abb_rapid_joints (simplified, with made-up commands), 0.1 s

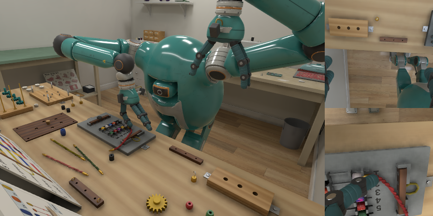R joints 121 46 -79 124 93 -76 15, 362 17 41, 1 14 -99, 1 99 14, 85, tips 0 -9 144, 12 82 143, -12 104 128. L joints 162 104 -90 118 -52 115 -35, 340 321 294, 0 0 -100, 0 -100 0, 126, tips 0 75 145, 12 -74 147, -12 -74 147. Torso joints 357. Base. Camera 851 517 434, -73 -54 -42, -60 80 4
T_ROB_R: MoveAbsJ [121.0,45.7,-79.5,123.7,93.1,-76.0,14.9], v10, fine, tool0;
T_ROB_R: g_MoveTo 84.9;
T_ROB_R: Set_thumb [0.0,-9.0,143.5];
T_ROB_R: Set_index [11.5,82.3,142.9];
T_ROB_R: Set_middle [-11.5,103.8,128.1];
T_ROB_L: MoveAbsJ [162.0,103.6,-89.8,118.1,-51.9,114.6,-35.3], v10, fine, tool0;
T_ROB_L: g_MoveTo 126.1;
T_ROB_L: Set_thumb [0.0,75.1,145.4];
T_ROB_L: Set_index [11.5,-74.0,146.6];
T_ROB_L: Set_middle [-11.5,-74.0,146.6];
Set_torso [357.3];
Set_base [0.0,0.0,0.0];

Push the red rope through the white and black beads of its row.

T_ROB_R: MoveAbsJ [121.8,46.3,-78.5,122.8,94.8,-76.9,13.7], v80, fine, tool0;
T_ROB_R: g_MoveTo 85.5;
T_ROB_R: Set_thumb [0.0,-9.6,143.8];
T_ROB_R: Set_index [11.5,81.8,142.7];
T_ROB_R: Set_middle [-11.5,103.2,127.8];
T_ROB_L: MoveAbsJ [162.0,103.5,-89.8,118.1,-51.9,114.5,-35.3], v10, fine, tool0;
Set_base [0.1,0.0,0.0];
